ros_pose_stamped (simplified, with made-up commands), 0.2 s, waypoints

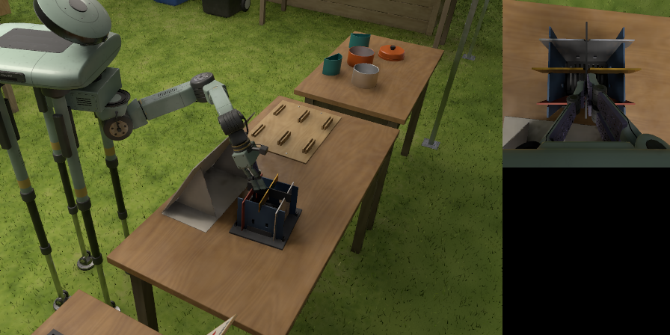R 806 -184 155, 44 -11 -89, -23 -97 0, 3. Base. Camera 944 -1447 1183, -11 79 -60, 99 16 3
pose: {position: {x: 0.8065, y: -0.1835, z: 0.1548}, orientation: {x: 0.966, y: -0.114, z: 0.231, w: 0.029}}
gripper: {position: 0.0026}
base: {forward: 0.0000, left: 0.0000, turn_left: 0.000}

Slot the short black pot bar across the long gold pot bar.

pose: {position: {x: 0.8065, y: -0.1835, z: 0.1538}, orientation: {x: 0.966, y: -0.114, z: 0.232, w: 0.029}}
gripper: {position: 0.0156}
